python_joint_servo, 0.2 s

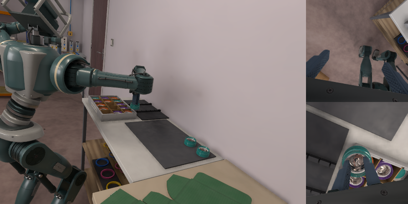R joints 91 65 -89 102 -89 92 -54, 450 -337 105, 0 0 -100, -100 -1 0, 27. L joints 141 64 -110 111 119 -107 47, 358 302 301, 0 0 -100, 0 -100 0, 110. Torso joints 316. Base. Camera -597 -900 499, 88 37 -30, 43 -89 15
right.servo_j([1.587, 1.135, -1.550, 1.782, -1.557, 1.609, -0.936])
right.gripper.move(0.027)
left.servo_j([2.453, 1.116, -1.920, 1.932, 2.085, -1.861, 0.825])
left.gripper.move(0.110)
torso.move(0.316)
base.move(0.000, 0.000, 0.000)

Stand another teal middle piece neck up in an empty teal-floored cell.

right.servo_j([1.617, 1.016, -1.584, 1.816, -1.538, 1.592, -0.784])
right.gripper.move(0.033)
left.servo_j([2.452, 1.116, -1.918, 1.930, 2.086, -1.863, 0.825])
torso.move(0.315)
